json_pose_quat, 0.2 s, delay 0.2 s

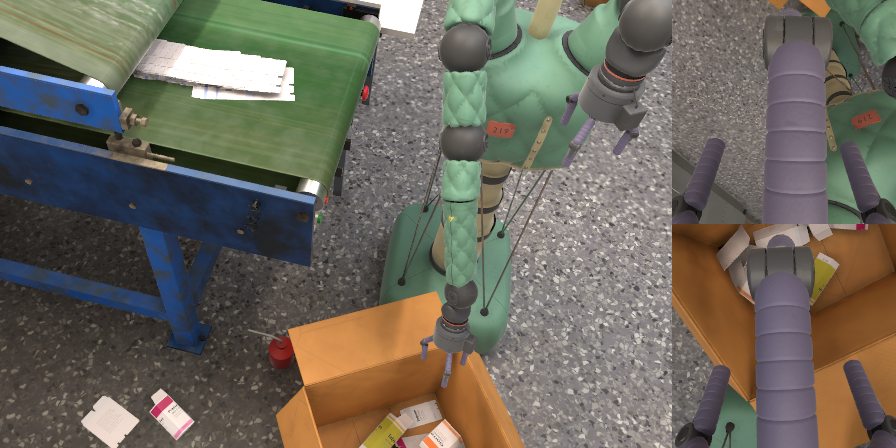R 602 -55 554, 37 5 -93, 50 -85 16, 102. L 488 27 1260, 0 0 -100, 0 -100 0, 102. Camera 1290 -288 1979, -60 -7 -80, -19 98 6
{"right": {"position": [0.602, -0.055, 0.554], "rotation": [0.028, 0.942, 0.273, 0.190], "gripper": 0.102}, "left": {"position": [0.488, 0.027, 1.260], "rotation": [0.000, -1.000, 0.000, 0.001], "gripper": 0.102}}

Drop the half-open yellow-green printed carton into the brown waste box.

{"right": {"position": [0.592, -0.056, 0.583], "rotation": [0.029, 0.942, 0.274, 0.191]}, "left": {"rotation": [0.001, -1.000, 0.000, 0.000]}}
